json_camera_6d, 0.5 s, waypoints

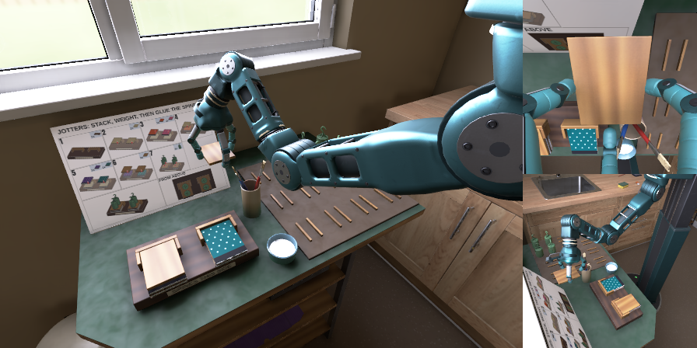R -120 -54 736, 3 81 59, 100 0 -4, 84, tips 0 -52 153, 46 26 153, -40 23 153. Base. Camera 551, -2 -81 -59
{"arm": {"position": [-0.120, -0.054, 0.736], "rotation": [0.034, -0.589, 0.807, 0.999, -0.001, -0.043], "gripper": 0.084, "thumb": [0.000, -0.052, 0.153], "index": [0.046, 0.026, 0.153], "middle": [-0.040, 0.023, 0.153]}, "base": [0.000, 0.000, 0.000]}

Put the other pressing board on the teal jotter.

{"arm": {"position": [-0.159, 0.032, 0.659], "rotation": [0.035, -0.584, 0.811, 0.999, 0.002, -0.042], "gripper": 0.066, "thumb": [0.000, -0.046, 0.152], "index": [0.037, 0.021, 0.152], "middle": [-0.037, 0.022, 0.152]}, "base": [0.000, 0.000, 0.000]}
